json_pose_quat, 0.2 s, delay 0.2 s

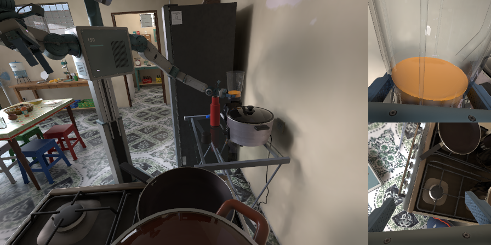R 440 -380 1381, 40 17 -90, 86 -41 30, 110. L 528 797 1009, 92 37 -11, 37 -93 2, 104. Camera 1173 -497 1422, -63 65 -42, 74 67 -6
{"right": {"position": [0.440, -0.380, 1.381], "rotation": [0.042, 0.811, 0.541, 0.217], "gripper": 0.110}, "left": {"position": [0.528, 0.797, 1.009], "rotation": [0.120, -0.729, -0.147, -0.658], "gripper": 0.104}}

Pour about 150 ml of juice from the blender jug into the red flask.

{"right": {"position": [0.439, -0.382, 1.381], "rotation": [0.041, 0.811, 0.541, 0.219]}, "left": {"position": [0.545, 0.737, 1.096], "rotation": [0.050, -0.683, -0.120, -0.719], "gripper": 0.094}}
